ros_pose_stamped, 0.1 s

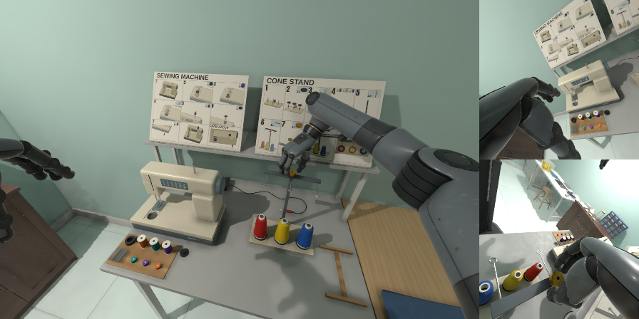R 656 -226 322, 0 0 -100, -31 95 0, 37, tips 16 20 123, 26 73 125, 6 74 125, -13 40 67. L 359 298 519, 6 -4 -100, -100 -7 -5, 96, tips 17 13 122, 29 -106 123, 6 -107 125, -18 -107 121. Base. Head -3 34. Camera 138 -6 728, 83 -4 -56, -5 -100 0
right_pose: {position: {x: 0.6561, y: -0.2262, z: 0.3223}, orientation: {x: 0.155, y: -0.988, z: -0.002, w: 0.001}}
right_gripper: {position: 0.0367}
right_thumb: {thumb_x: 0.0165, thumb_y: 0.0202, thumb_z: 0.1234}
right_index: {index_x: 0.0259, index_y: 0.0733, index_z: 0.1247}
right_middle: {middle_x: 0.0056, middle_y: 0.0735, middle_z: 0.1248}
right_ring: {ring_x: -0.0131, ring_y: 0.0399, ring_z: 0.0666}
left_pose: {position: {x: 0.3589, y: 0.2984, z: 0.5188}, orientation: {x: -0.732, y: 0.681, z: -0.035, w: 0.004}}
left_gripper: {position: 0.0960}
left_thumb: {thumb_x: 0.0168, thumb_y: 0.0127, thumb_z: 0.1220}
left_index: {index_x: 0.0291, index_y: -0.1060, index_z: 0.1235}
left_middle: {middle_x: 0.0056, middle_y: -0.1069, middle_z: 0.1246}
left_ring: {ring_x: -0.0180, ring_y: -0.1070, ring_z: 0.1210}
base: {forward: 0.0000, left: 0.0000, turn_left: 0.000}
head: {pan: -0.054, tilt: 0.593}

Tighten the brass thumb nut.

right_pose: {position: {x: 0.6569, y: -0.2253, z: 0.3217}, orientation: {x: 0.155, y: -0.988, z: 0.000, w: 0.002}}
right_gripper: {position: 0.0369}
right_thumb: {thumb_x: 0.0166, thumb_y: 0.0200, thumb_z: 0.1234}
right_index: {index_x: 0.0264, index_y: 0.0732, index_z: 0.1247}
right_middle: {middle_x: 0.0056, middle_y: 0.0741, middle_z: 0.1247}
right_ring: {ring_x: -0.0133, ring_y: 0.0401, ring_z: 0.0658}
left_pose: {position: {x: 0.3593, y: 0.2992, z: 0.5184}, orientation: {x: -0.732, y: 0.681, z: -0.035, w: 0.003}}
base: {forward: 0.0001, left: 0.0000, turn_left: 0.000}
